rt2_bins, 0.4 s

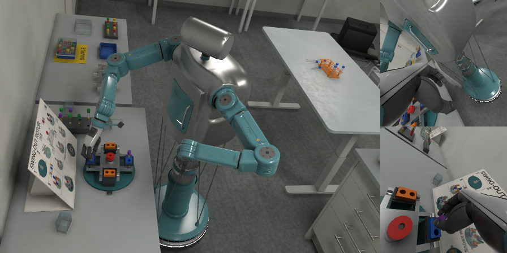R 551 29 124, 3 1 -100, 82 57 3, 11, tips 16 33 124, 21 58 125, 4 60 126. L 240 275 203, 0 0 -100, 36 93 0, 53, tips 15 -13 124, 21 -81 125, 4 -81 125. Base. Camera 894 1137 1329, -46 -61 -64, -87 47 18

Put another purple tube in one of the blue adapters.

0 129 118 153 128 128 116 202 128 125 128 128 133 128 128 131 128 128 128 128 128 128 128 114 128 128 128 128 128 128 128 128 128 128 128 128
